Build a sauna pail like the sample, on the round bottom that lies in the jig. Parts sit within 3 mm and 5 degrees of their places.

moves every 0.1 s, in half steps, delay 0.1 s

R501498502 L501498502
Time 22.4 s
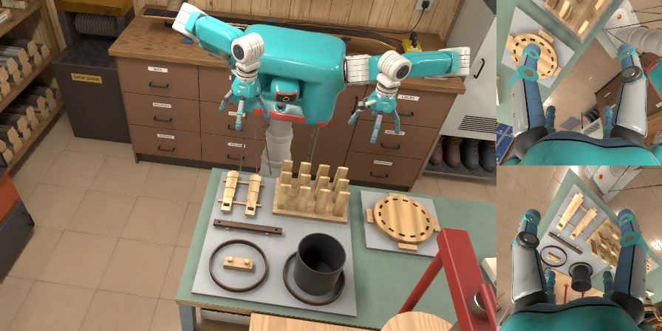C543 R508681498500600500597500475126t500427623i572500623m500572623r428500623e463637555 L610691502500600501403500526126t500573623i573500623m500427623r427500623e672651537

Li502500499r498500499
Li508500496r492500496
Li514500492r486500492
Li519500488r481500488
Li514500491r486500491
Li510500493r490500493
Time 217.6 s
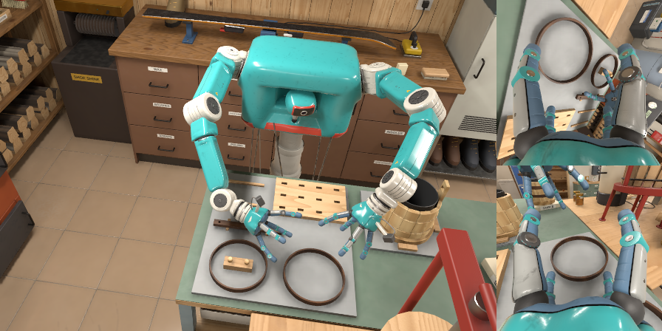C543 R540733422586514451456570444126t500427623i573500623m500573623r427500623e474687507 L577725416447582478473459413126t500573623i573500623m500427623r427500623e638664490

Le492492501
Le484484502
L499496503e480482503
Le478482504
Le478484504
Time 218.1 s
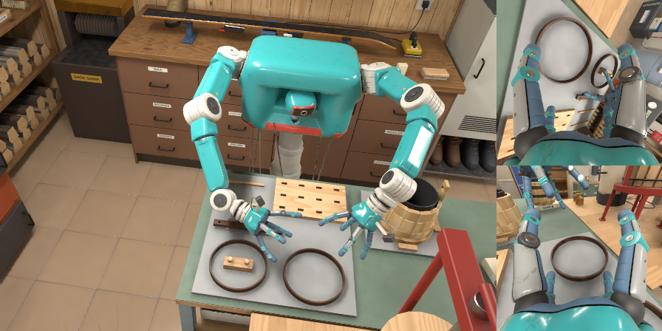C543 R540733422586514451456570444126t500427623i573500623m500573623r427500623e474687507 L577725416447582478473459413126t500573623i573500623m500427623r427500623e635661491

L499496503
Le491496499
hold
hold
hold
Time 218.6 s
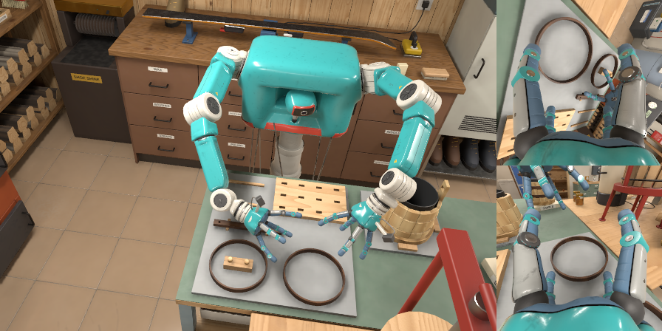C543 R540733422586514451456570444126t500427623i573500623m500573623r427500623e474687507 L577725416447582478473459413126t500573623i573500623m500427623r427500623e632658491

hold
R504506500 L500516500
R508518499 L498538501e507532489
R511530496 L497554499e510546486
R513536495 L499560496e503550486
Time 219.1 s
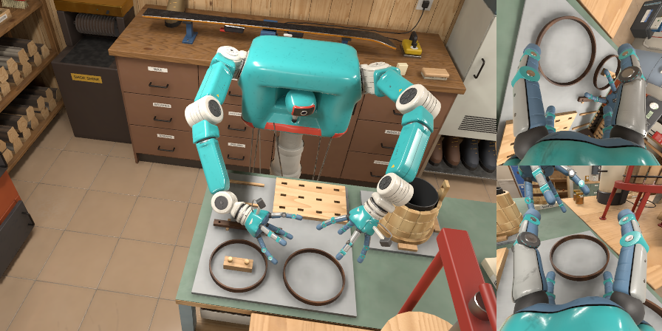C543 R541736422586514451456570444126t500427623i573500623m500573623r427500623e476689507 L576730416447582478473459413126t500573623i573500623m500427623r427500623e632662490

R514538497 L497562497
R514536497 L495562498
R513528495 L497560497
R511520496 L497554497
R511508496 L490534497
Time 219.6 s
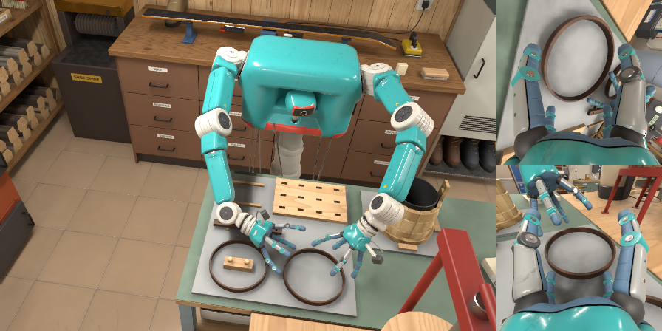C543 R545746420586514451456570444126t500427623i573500623m500573623r427500623e483700507 L575748414447582478473459413126t500573623i573500623m500427623r427500623e632675487

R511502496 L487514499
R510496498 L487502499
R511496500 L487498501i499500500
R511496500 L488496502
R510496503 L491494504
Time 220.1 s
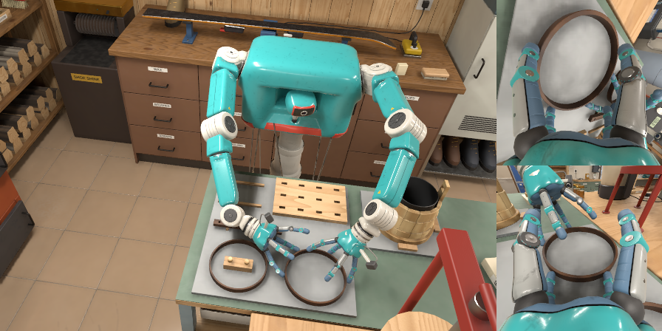C543 R547747419586514451456570444126t500427623i573500623m500573623r427500623e487704507 L572752413447582478473459413126t500573623i575500622m500427623r427500623e628680487

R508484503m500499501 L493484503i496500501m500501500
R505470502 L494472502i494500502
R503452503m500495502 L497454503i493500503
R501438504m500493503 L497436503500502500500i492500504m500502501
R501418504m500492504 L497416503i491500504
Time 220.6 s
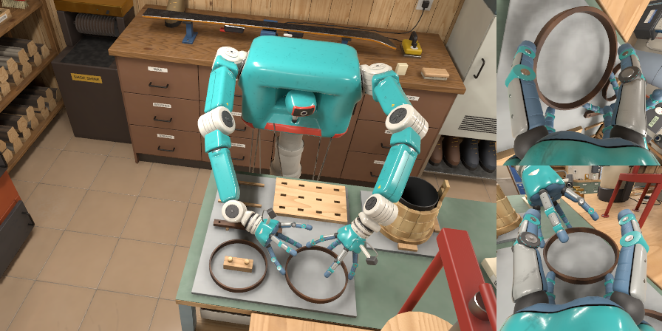C543 R548740419586514450456570444126t500427623i573500623m500577621r427500623e485698506 L571745413447582478473459413126t500573623i577500621m500426623r427500623e628677487

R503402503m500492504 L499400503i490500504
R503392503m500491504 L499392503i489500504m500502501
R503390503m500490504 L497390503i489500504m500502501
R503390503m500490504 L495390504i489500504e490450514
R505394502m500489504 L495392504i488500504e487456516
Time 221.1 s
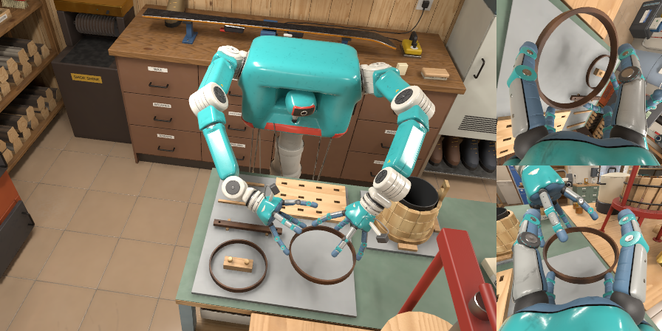C543 R548714419585515450455570444126t500427623i573500623m500576622r427500623e479677507 L571719413448582478473459413126t500573623i576500622m500427623r427500623e629663490

R505404502 L497404503m500502501e487468511
R506420504499498498500m500488504 L497420503i487500505e492484507
R505440502 L495438504e495492504
R505460502 L495458504i487500505m500503501
R506476504m500489504 L495476504i486500505
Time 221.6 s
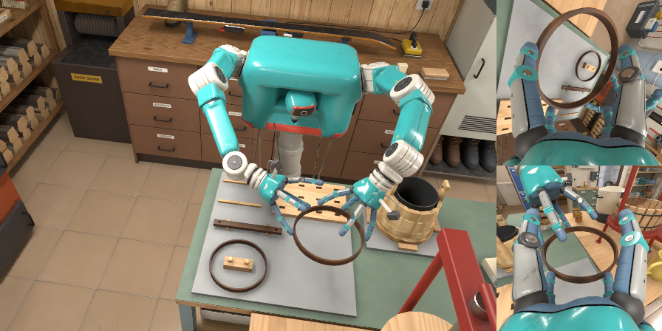C543 R548695419585515450455570444126t500427623i573500623m500574623r427500623e479662510 L572700413448582478473459413126t500573623i575500622m500427623r427500623e626655493

hold
Rr500500501 Li486500505
Li486500505
Rm500488504 B500500501
R508496503r501500500 Li485500505m500502500 B497500510
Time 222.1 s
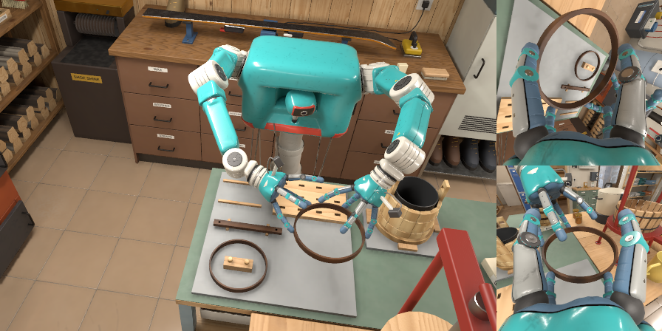C543 R548693419585515450455570444126t500427623i573500623m500574623r426500623e479661510 L572697413448582478473459413126t500573623i574500623m500427623r427500623e626654493

B491500527
R511494507r501500500 L498494507 B486500544
R514492510 Li485500505 B483502553
Rm500488504r502500500 L496496506i484500505 B483503557
B484505558
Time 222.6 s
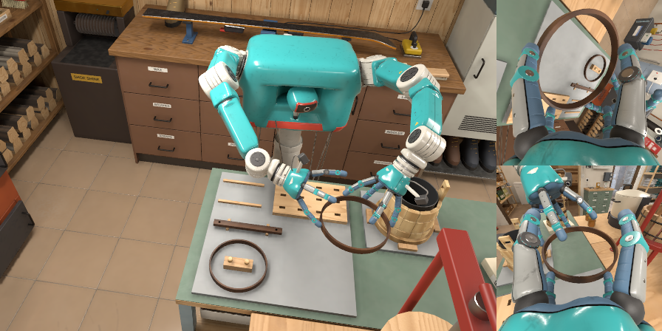C543 R567692425591515461462569439126t500427623i573500623m500573623r427500623e487661508 L592697423451582472484459410126t500573623i574500623m500428623r427500623e634654506

B487507550
Rm500487504r501500501 Lm500501501 B493509536
hold
R505498502 L491498499i483500505
R501498504r502500501 L487498501
